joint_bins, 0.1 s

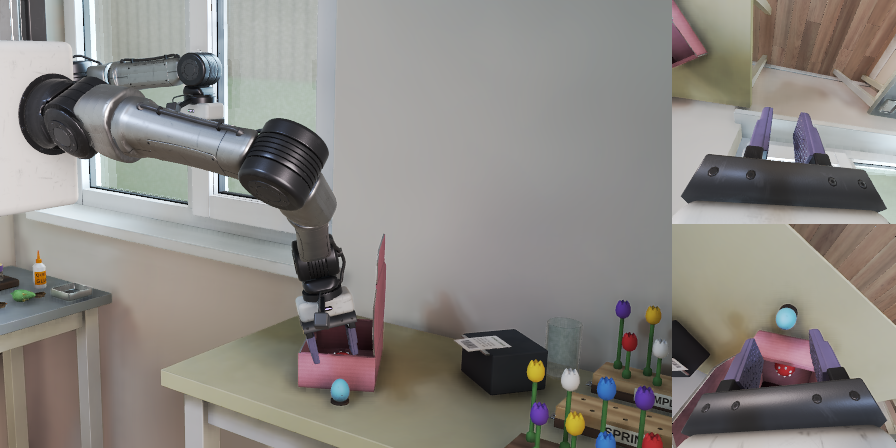R joints 29 86 -69 113 53 -53 -3, 334 -513 1038, 15 -14 -98, -69 69 -21, 58. L joints 93 12 -84 91 93 -97 79, 502 -28 1333, 0 0 -100, 0 100 0, 28. Torso joints 587. Base. Camera -834 -1342 1573, 80 57 -21, 58 -81 2

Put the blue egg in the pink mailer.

127 126 127 124 126 130 126 49 128 128 128 128 128 128 128 77 128 128 128 128
